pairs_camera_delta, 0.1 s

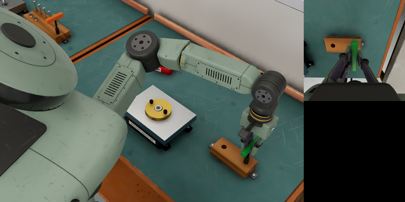R 294 139 1106, 0 70 72, 72 50 -49, 14. Base. Camera 1006, -1 -69 -72

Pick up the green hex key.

position x=+0 y=-7 z=-7 rotation rx=+0.0 ry=+0.1 rz=-0.1 grip=-14 | base forward=+0 left=+0 turn_left=+0.0
